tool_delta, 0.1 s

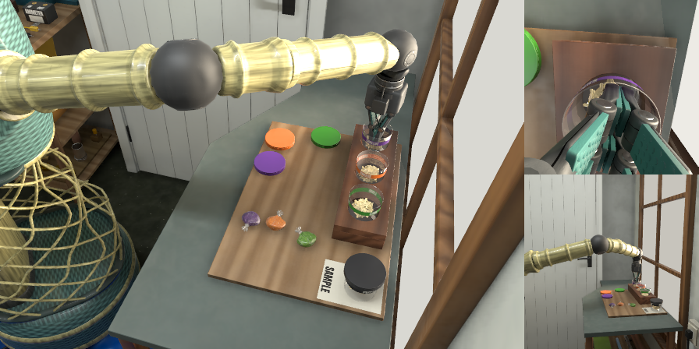R 289 741 872, 1 100 0, 88 -1 -48, 0. Camera 1631, 0 71 70, 100 -1 0

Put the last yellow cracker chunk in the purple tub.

R499500486500500500501
